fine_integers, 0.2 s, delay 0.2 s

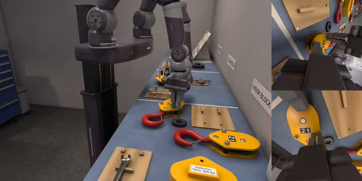R 388 -134 951, 0 -1 -100, 100 -4 0, 12. L 372 -37 953, 15 -76 -63, -19 -65 74, 0. Base. Camera 636 -892 1301, -48 81 -34, 86 50 -2
38753,-13380,95064,22689,21703,-106,1197,37245,-3660,95273,22662,-1356,2759,0,0,0,0

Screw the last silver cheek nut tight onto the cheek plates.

38899,-13332,94987,29651,10229,-52,0,37163,-3651,94929,22739,-1358,2746,8,8,7,2
